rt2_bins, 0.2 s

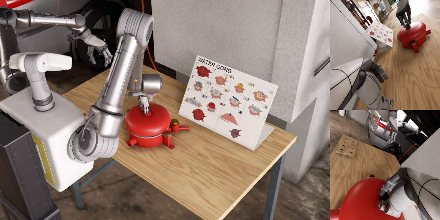R 499 -12 151, -1 0 -100, 57 82 0, 15, tips 16 34 134, 25 60 134, 9 72 137, -11 47 60. L 607 403 178, 0 0 -100, -49 87 0, 49, tips 13 -18 134, 25 -84 135, 7 -83 135, -11 -43 71. Base. Camera -487 -1056 1273, 57 54 -62, 66 -75 -3

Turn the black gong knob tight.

0 128 128 128 128 128 128 217 127 118 131 129 132 130 130 135 130 128 128 128 128 128 128 128 128 128 134 128 128 128 128 128 128 128 128 128 128 128 128 128 128 128
